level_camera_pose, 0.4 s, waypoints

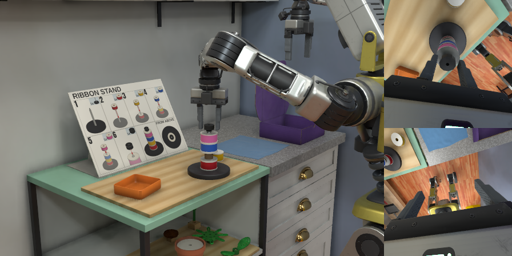R 366 166 1657, 0 100 0, 70 0 72, 110. L 54 370 1475, 0 100 0, 96 0 -28, 44. Base. Camera 1412, 0 25 97, 100 0 0
R592542664500600500570500572110 L513593619500600500596500472044 B500500500

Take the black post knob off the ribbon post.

L514593619500600500561500421044
